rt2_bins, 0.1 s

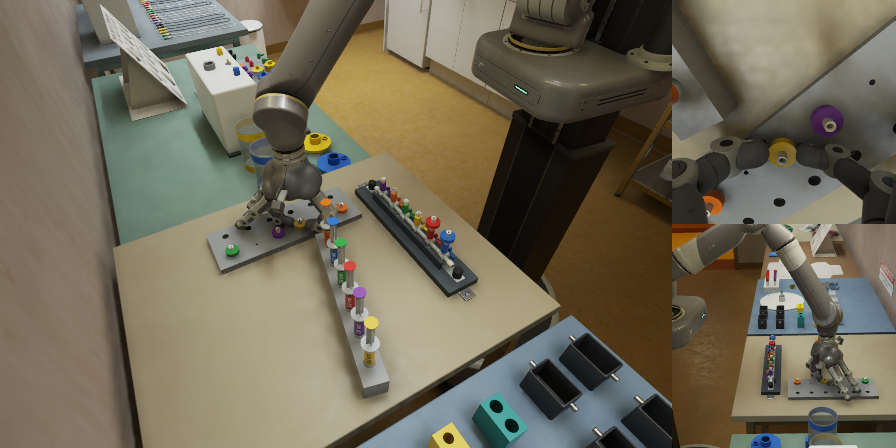R 619 52 18, 0 0 -100, 82 -57 0, 23, tips 0 -26 158, 30 122 159, 0 20 159, -30 121 160. Base. Camera 727 634 599, -22 -68 -70, -94 34 -4

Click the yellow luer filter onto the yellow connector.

0 128 128 133 128 128 128 243 128 129 127 128 125 130 128 128 128 128 126 129 128 128 128
